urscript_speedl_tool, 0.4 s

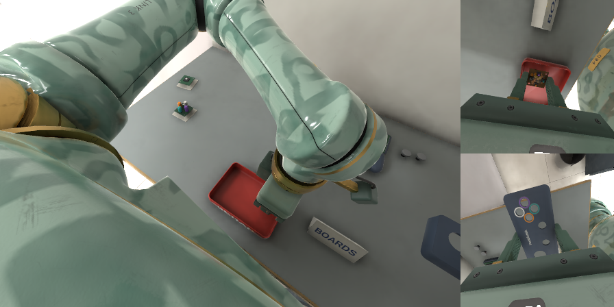R 343 290 3, -1 100 0, -61 -1 -79, 65. L 80 354 120, -5 100 3, -58 0 -81, 36. Base. Head 42 58. Camera 396, 0 85 53, 100 0 0

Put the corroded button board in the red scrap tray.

speedl(in_tool([0.000, 0.000, 0.000, 0.00, 0.00, 0.00]), a=5) # right
rq_move(128) # right
speedl(in_tool([0.006, 0.007, 0.019, 0.00, 0.00, 0.00]), a=5) # left
rq_move(180) # left
set_base([0.000, 0.000, 0.000])
set_head([0.00, 0.00])
